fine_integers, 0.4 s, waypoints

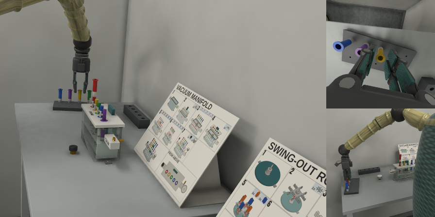R 757 277 91, -1 0 -100, 95 -32 -1, 30. Camera 124 -1520 576, 51 82 -28, 86 -50 10
75718,27684,9090,-25541,-18266,113,3019

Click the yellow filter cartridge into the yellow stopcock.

75786,27633,8483,-25537,-18274,78,3019
